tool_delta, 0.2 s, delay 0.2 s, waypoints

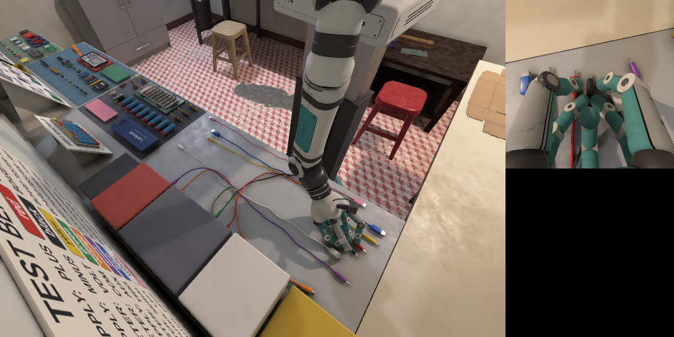R 238 653 229, 46 62 -63, -77 63 6, 23, tips 0 -29 146, 28 -9 147, 5 6 146, 12 -17 93, -8 -3 146. Base. Camera 669, -2 80 60, 100 3 0

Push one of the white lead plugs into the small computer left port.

R500500500500500500502t500500500i500500500m501503500r500500500l497499500 B500499500
